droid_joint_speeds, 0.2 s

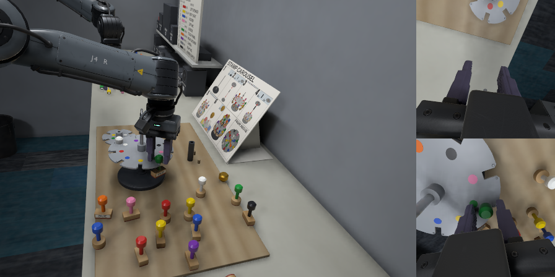R joints -7 25 -24 94 -58 -66 14, 294 -208 118, 0 0 -100, 94 -35 0, 33. L joints -36 31 -20 120 -37 -72 -9, 143 203 169, 0 0 -100, -98 -20 0, 42. Torso joints 696. Base. Camera 246 -852 537, 23 85 -48, 97 -20 11

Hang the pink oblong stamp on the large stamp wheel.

[-0.02, -0.03, 0.08, 0.05, -0.13, -0.05, 0.06, 0.64, 0.00, 0.00, 0.00, 0.00, 0.00, 0.00, 0.00, 0.55, 0.000, 0.000, 0.000, 0.00]
